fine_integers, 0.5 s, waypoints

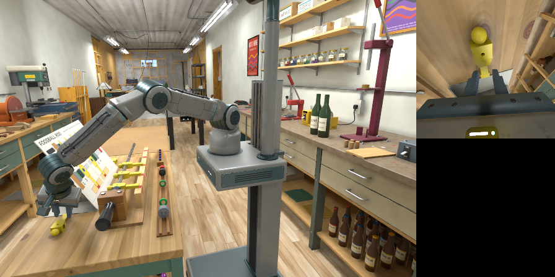R 703 172 26, 18 -46 -87, 97 -7 24, 27. Base. Camera 408 988 457, -25 -93 -25, -96 27 -3
70311,17153,2586,19843,17524,-2319,2697,0,0,0

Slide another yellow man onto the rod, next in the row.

70311,17153,986,19835,17570,-2458,0,-18,1,8
